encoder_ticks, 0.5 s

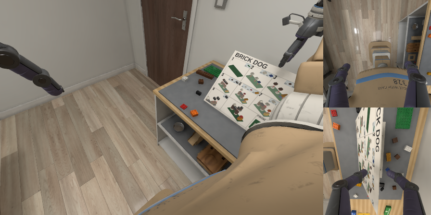R joints 156 47 93 53 64 65 -115, 164 -744 310, 0 0 -100, -1 -100 0, 46, tips 0 -32 146, 0 31 147. L joints 170 -6 -124 85 -50 82 -83, 279 51 468, 0 0 -100, 0 -100 0, 126, tips 0 75 146, 0 -74 147. Torso joints 513. Base. Head -38 48. Camera 80 -53 580, 53 -41 -74, -62 -79 0
3823,2580,3107,2657,2781,2784,741,46,0,-32,146,0,31,147,3979,1985,641,3010,1484,2977,1104,126,0,75,146,0,-74,147,513,0,0,2048,1616,2593

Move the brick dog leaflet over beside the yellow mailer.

3724,2585,3089,2713,2797,2656,711,46,0,-32,146,0,31,147,3979,1985,642,3010,1484,2977,1104,126,0,75,146,0,-74,147,513,0,0,2048,1616,2593
